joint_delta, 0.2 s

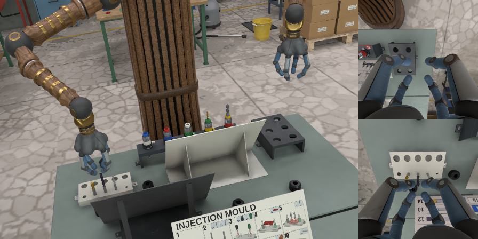R joints 69 80 -116 102 73 -66 -5, 594 -421 983, 1 1 -100, 71 70 1, 29, tips 0 -25 179, 25 0 179, 0 24 179, -25 0 179. L joints 94 106 -120 131 83 -57 -10, 397 519 1129, 1 0 -100, -71 71 0, 58, tips 0 39 179, 39 0 179, 0 -38 179, -39 0 178. Torso joints 560. Base. Camera 1788 -272 1884, -84 14 -53, 23 97 -10

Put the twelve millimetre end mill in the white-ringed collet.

R496482490481485509495494t500504498i493500497m500494497r506500497 L500500500500500500500499t500500499i500500500m500500500r501500500
